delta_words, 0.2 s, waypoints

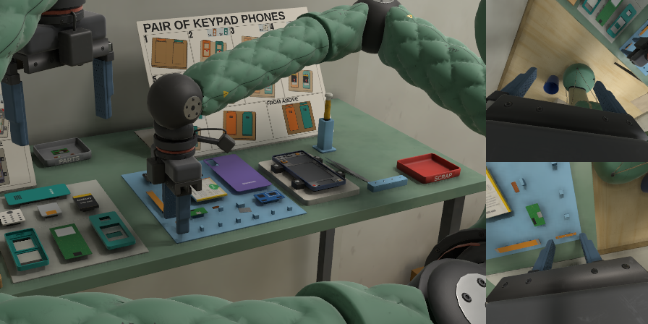R -98 577 1048, 0 100 0, 45 0 -90, 48. L -205 302 784, 0 100 0, 64 0 77, 110. Camera 604, 1 41 91, 100 -3 0

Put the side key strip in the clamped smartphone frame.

R down 4 away 1 tipaway 0 L right 0 tipaway 0
